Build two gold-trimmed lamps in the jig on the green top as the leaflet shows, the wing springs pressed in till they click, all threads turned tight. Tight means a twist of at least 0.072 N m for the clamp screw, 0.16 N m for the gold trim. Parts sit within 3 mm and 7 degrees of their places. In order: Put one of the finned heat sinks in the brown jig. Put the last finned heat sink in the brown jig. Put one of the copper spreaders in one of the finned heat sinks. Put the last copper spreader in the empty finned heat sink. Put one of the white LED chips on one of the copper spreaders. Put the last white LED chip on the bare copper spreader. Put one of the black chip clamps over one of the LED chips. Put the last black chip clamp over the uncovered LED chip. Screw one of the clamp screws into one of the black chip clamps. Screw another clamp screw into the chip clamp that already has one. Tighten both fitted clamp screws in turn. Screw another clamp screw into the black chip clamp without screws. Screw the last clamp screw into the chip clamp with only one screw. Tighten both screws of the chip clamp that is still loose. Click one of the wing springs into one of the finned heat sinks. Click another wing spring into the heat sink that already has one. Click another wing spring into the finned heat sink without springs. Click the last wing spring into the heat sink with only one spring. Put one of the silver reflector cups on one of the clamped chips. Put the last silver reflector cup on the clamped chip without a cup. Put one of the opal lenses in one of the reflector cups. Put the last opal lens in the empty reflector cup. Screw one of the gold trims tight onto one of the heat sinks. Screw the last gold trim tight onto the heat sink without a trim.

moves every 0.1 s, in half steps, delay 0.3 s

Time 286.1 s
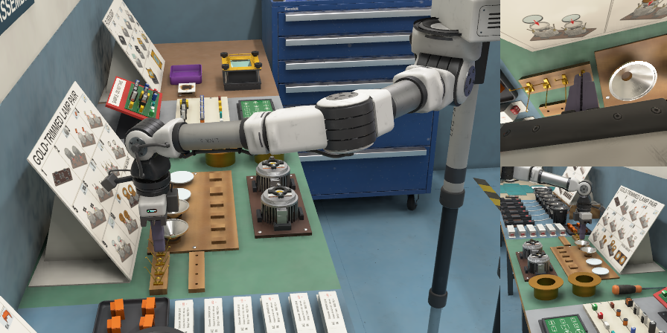C526 R452679529501600501494499600001e537605503

R517454523
R531450545
R546450565
R556456578
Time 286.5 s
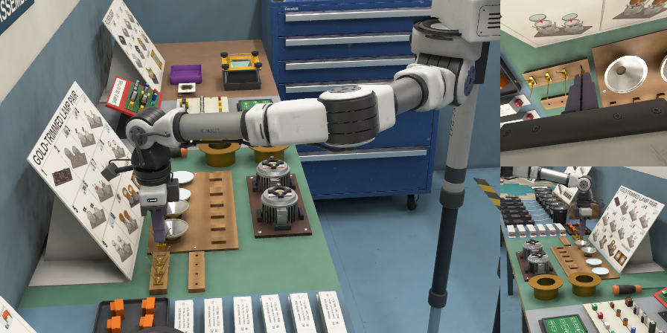C526 R453672531501600501494499600001e538600502

R558464584
R559470585
R560474587
R560478587
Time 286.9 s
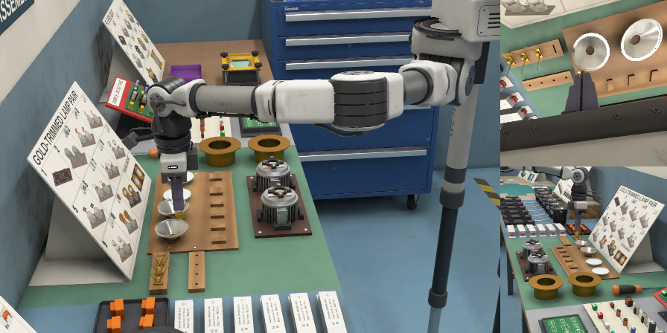C526 R464662546500600501494499600001e542593501

R561482589
R559484590
R559486590
R561488589
